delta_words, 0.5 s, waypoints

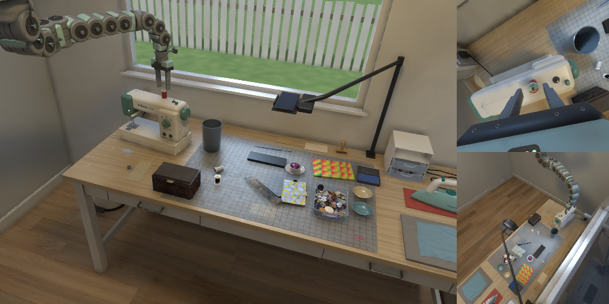R -309 723 1720, 0 100 0, 83 0 -56, 50. Base. Camera 1060, 2 55 84, 100 -4 0

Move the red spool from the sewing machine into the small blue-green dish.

R right 1 down 41 tipaway 0 B500500500
